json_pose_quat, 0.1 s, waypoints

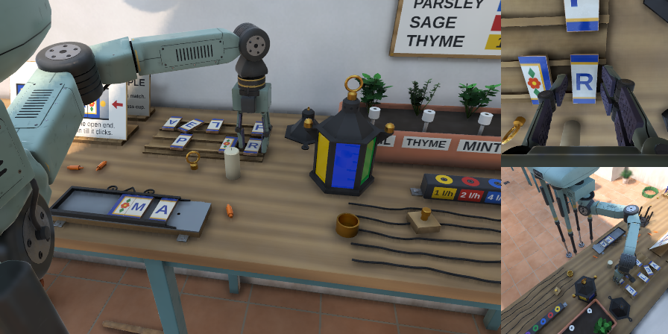R 762 -234 32, 0 0 -100, -9 -100 0, 47. Base. Camera -25 -342 482, 82 12 -55, 13 -99 -3
{"arm": {"position": [0.762, -0.234, 0.032], "rotation": [0.000, 0.999, -0.046, 0.000], "gripper": 0.047}, "base": [0.000, 0.000, 0.000]}

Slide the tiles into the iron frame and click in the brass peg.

{"arm": {"position": [0.762, -0.233, 0.033], "rotation": [0.000, 0.999, -0.046, 0.002], "gripper": 0.027}}
